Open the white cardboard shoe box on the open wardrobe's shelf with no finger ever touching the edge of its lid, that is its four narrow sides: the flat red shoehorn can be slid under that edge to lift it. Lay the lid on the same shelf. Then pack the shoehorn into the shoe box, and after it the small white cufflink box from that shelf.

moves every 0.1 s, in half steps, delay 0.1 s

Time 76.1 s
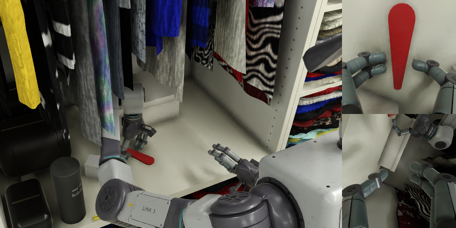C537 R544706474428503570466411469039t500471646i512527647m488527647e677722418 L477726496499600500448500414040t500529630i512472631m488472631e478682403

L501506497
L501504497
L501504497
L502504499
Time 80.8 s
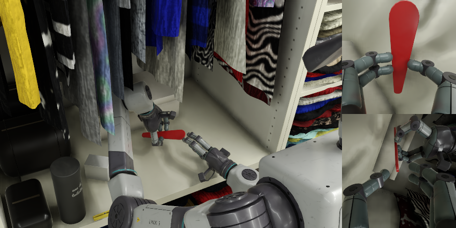C537 R525710493432497573468411467033t500474646i512525647m488525647e655725428 L502715508534589531485537408022t500522629i512482630m488484630e485693400

R474498532506500498500t500506499i500495499m500495499
R467496536t500504500i500496500m500496500
R470498533502498499500t500506499i500495499m500495499
R479496523t500501500i500499500m500499500
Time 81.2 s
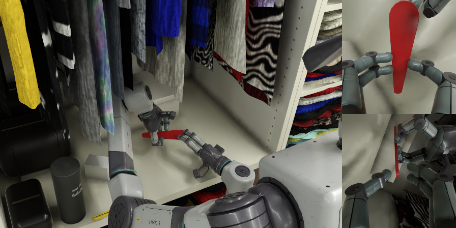C537 R519710499432496573467412465024t500479645i512521646m488521646e648724433 L502715508534589531485537408022t500522629i512482630m488484630e486693400

R488498513t500503499i500498499m500498499
Rt500509497i500493498m500493498
Rt500501500i500500501m500500501
R502496499t500504499i500497499m500497499
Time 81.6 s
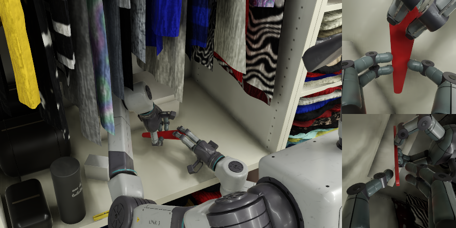C537 R516710502431496572467413464014t500485643i512516645m488516645e647724434 L502715508534589531485537408022t500522629i512482630m488484630e485693400

Rt500509497i500492498m500492498
Rt500518492i500485494m500485494
Rt500517492i500486495m500486495
Rt500514493i500489496m500488495
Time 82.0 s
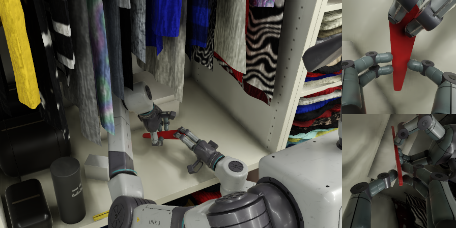C537 R516710502431496572467413464001t500492641i512510643m488510644e646724434 L502715508534589531485537408022t500522629i512482630m488484630e485693400

Rm500488496
Ri500489496
Rt500514493m500488495
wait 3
Lt500489494i500509496m500508496
Lt500496498i500503499m500503499
Lt500501500i500499500m500499500
Lt500502500
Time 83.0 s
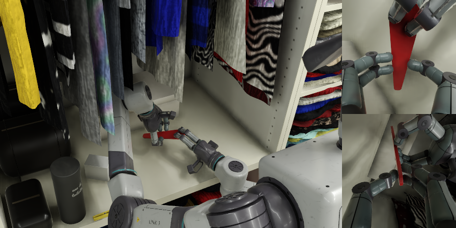C537 R516710502431496572467413464000t500492642i512509644m488510644e646724434 L502715508534589531485537408023t500522629i512482630m488484630e485693400

Lt500502500i500498500m500497500
Rt500515493i500488495m500487495 Lt500503500i500497500m500497500
Lt500505500i500494500m500493500
Lt500509500i500489500m500488500
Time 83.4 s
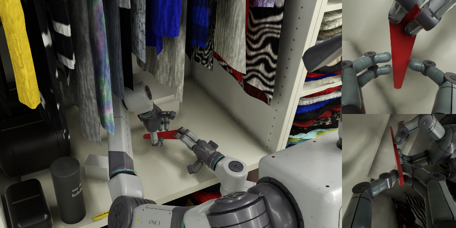C537 R516710502431496572467413464000t500492642i512510644m488510645e646724434 L502715508534589531485537408029t500526629i512479630m488480630e485693400

Ri500487495m500486494 Lt500507500
hold
hold
hold
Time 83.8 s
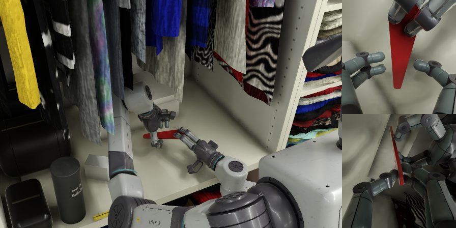C537 R516710502431496572467413464000t500492642i512509645m488510645e646724434 L502715508534589531485537408046t500533629i512470630m488470630e485693400

R502498499 L496484491515512499500
R504500500 L491476482531526497500
R504500499 L493486481543536494500
R504500500498502501500 L499500485549542494500
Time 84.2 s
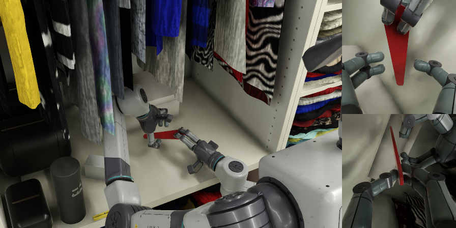C537 R516710502431496572467413464000t500492642i512509645m488510645e647724435 L501712505542581541472554421046t500533629i512469630m488469630e484696393

R513496510490504508500 L503502490554542496500e516540459
R522490517482504515500 L505494496556542502500e521536466
R530486523475506518500 L508482499559538509500
R534484528473506519500 L511470500560532516500
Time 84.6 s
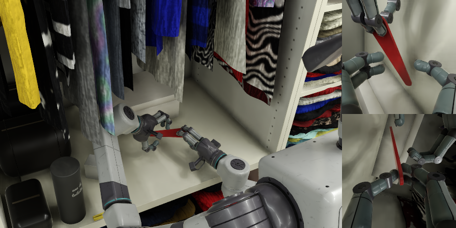C537 R520710505434499575474406476000t500492642i512509645m488510645e647725432 L502711505556562555452578460046t500533629i512469630m488469630e487704385

R534484532474506521500 L511462502559528520500
R537484535474508521500 L510456505560526522500
R539482541476508520500e503500503 L511452506561524524500
R541482544479508517500 L512450508561522526500
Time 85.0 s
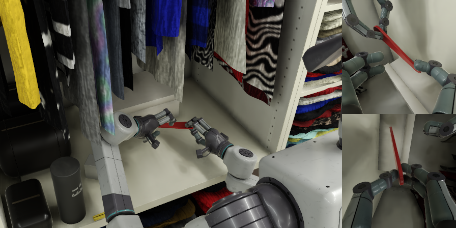C537 R528707513437504578488401496000t500492642i512509645m488510645e648725430 L503702506559544567436577506046t500533629i512469630m488469630e490708381

R543482550480506514500 L514448508562520527500e527518504
R542482552484504513500 L512446508561518530500e529516508
R541482555490504508500 L508446505560514533500e526512507
R537484552495502504500t500516492i500486494m500485494 L506448504559508535500e523512504
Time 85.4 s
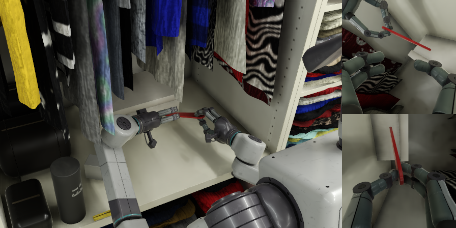C537 R536704524439508579497400508000t500492642i512509645m488510645e651724434 L505691508561525575425549545046t500533629i512469630m488469630e495711381

R523488532 L503452501557502538500e523514500
R511494511498500501500 L499458498556498540500e526516494
L494462496553492544500e528516489
L492466495551484544500
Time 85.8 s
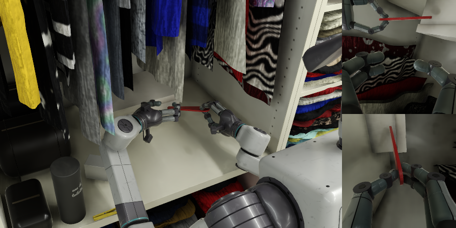C537 R539703529439509579498400510000t500492643i512509645m488510645e653723437 L505682508555510583417504555046t500533629i512469630m488469630e500715379

L488474492548476546500
L487480490545472545500
L484486487543468544500
L484490487540464542500
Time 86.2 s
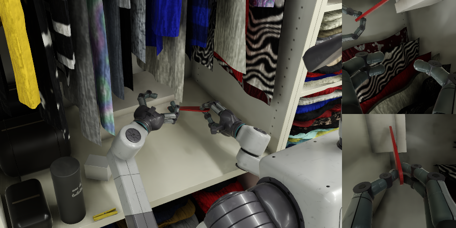C537 R539703529439509579498400510000t500492643i512509645m488510645e653723437 L501678507537496593414460532046t500533629i512469630m488469630e509720373

L480494486539460545500e576526481
L476496488534460545500
R502498499 L471498492525458548500
L462496495516458552500
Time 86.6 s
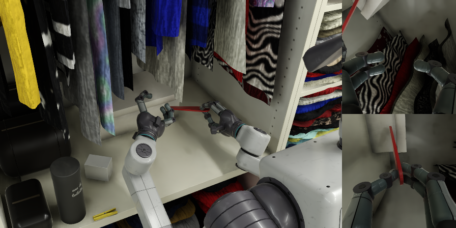C537 R539703529439509579498400510000t500492643i512509645m488510645e653723437 L495677505512481598430428495046t500533629i512469630m488469630e523724369

L453498501501460553500
L449500507488464552500e476496505
L453498512475470546500e478492521
L456500515467476536500e494492541
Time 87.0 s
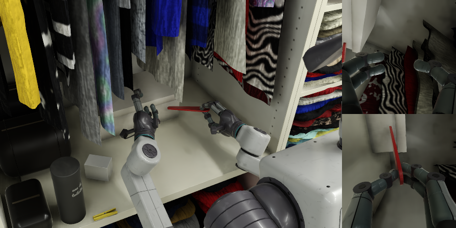C537 R539703529439509579498400510000t500492643i512509645m488510645e653723437 L484677506492489599465407487046t500533629i512469630m488469630e521724370

R502496499 L455502517460478528500e503488559
L451504523448476527500
L456502519450480521500
L476500505474488510500
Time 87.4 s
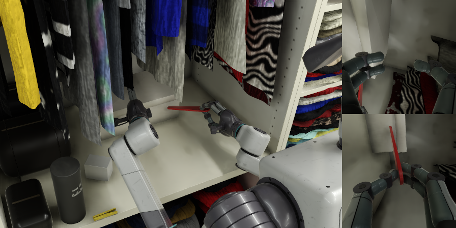C537 R539703529439509579498400509000t500492643i512509645m488510645e653723437 L474679511477518596483402514046t500533629i512469630m488469630e521720383

L493498498491496504500
hold
hold
hold
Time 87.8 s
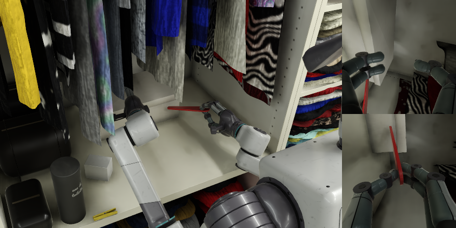C537 R539703529439509579498400510000t500492643i512509645m488510645e653723437 L473679511475521594485403518046t500533629i512469630m488469630e520720384

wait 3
Lt500501502i500498502m500498502
Lt500507508i500490509m500490509
L502496499t500520516i500475516m500475516
Lt500533515i500465514m500464514
Lt500532508i500469507m500469507
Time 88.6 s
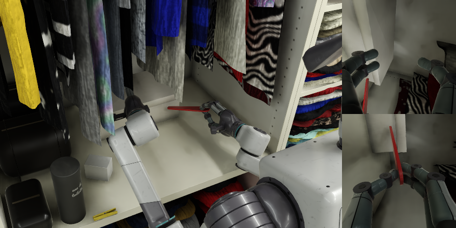C537 R539703529439509579498400510000t500492643i512509645m488510645e653723437 L473679511475521594485403518091t500553645i512444646m488444646e521720384

Rm500485493 Lt500521501
Lt500510498i500493499m500493499
hold
Lt500502499
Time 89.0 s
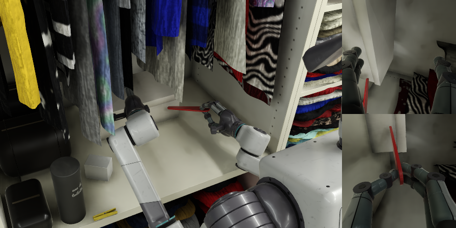C537 R539703529439509579498400510000t500492643i512509645m488510645e653723437 L473679511475521594485403518126t500574646i512426647m488426647e521720384

R498496501501500502500
R494496507
R493496509501500504500
R493496509503500503500
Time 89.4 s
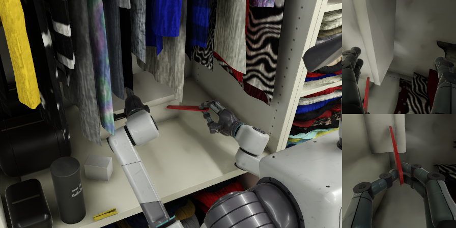C537 R538702530439508579499400509000t500492643i512509645m488510645e651723437 L473679511475521594485403518126t500575645i512426647m488426646e521720384

R496496506
R498494505503500501500
R500492504
R501486502503500501500
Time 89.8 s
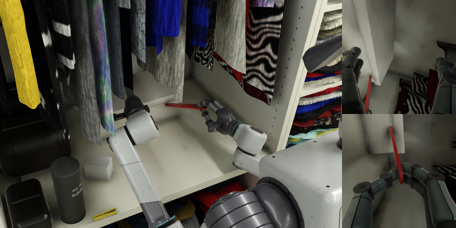C537 R537702532439506579500400507000t500492643i512509645m488510645e650723437 L473679511475521594485403518126t500575645i512426647m488426646e521720384

R500480500
R501476497503500503500
R502478499
R502486499
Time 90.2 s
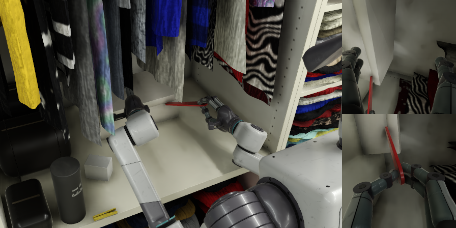C537 R537698532439504579501400506000t500492643i512509645m488510646e649723438 L473679511475521594485403518126t500575645i512426647m488426646e521720384

Rt500515492m500484491
hold
hold
R500500500501502508500
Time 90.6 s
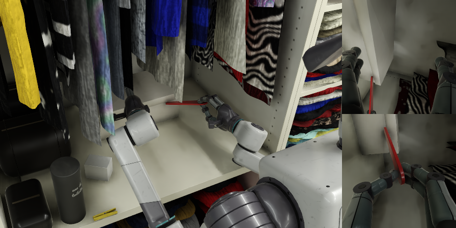C537 R537698532439504579501400506000t500492643i512509645m488510645e649723438 L473679511475521594485403518126t500575645i512426647m488426646e521720384

R498504501501504515500
R497502499502502512500
R500494500505500507500
R502488499507500506500e492500495
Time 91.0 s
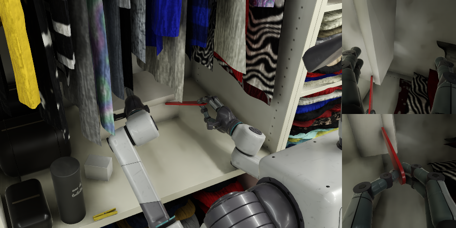C537 R536698532440498580509400504000t500493642i512509645m488511645e645724432 L473679511475521594485403518126t500575645i512426647m488426646e521720384

R504488499506502504500e493500498
R502490499e494500500
Re494500502
hold
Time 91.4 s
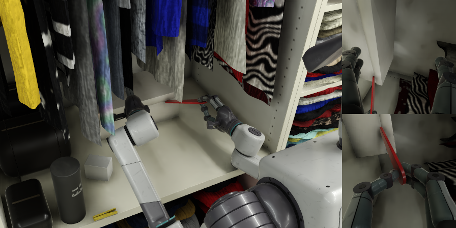C537 R536697532441495580510401501000t500493642i512509645m488511645e645725432 L473679511475521594485403518126t500575645i512426647m488426646e521720384

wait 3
R503494497
hold
hold
Rt500514493m500482491
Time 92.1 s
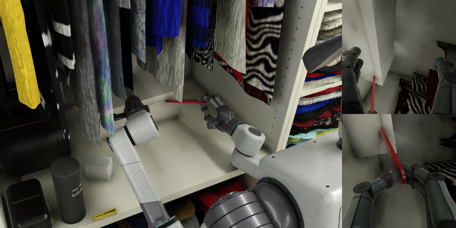C537 R537697532441495580510401501000t500493642i512509645m488511645e645725432 L473679511475521594485403518126t500575645i512426647m488426646e520720384

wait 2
R502490499503500501500
R502486499503500503500
R502482499506500504500
R501484497504500505500
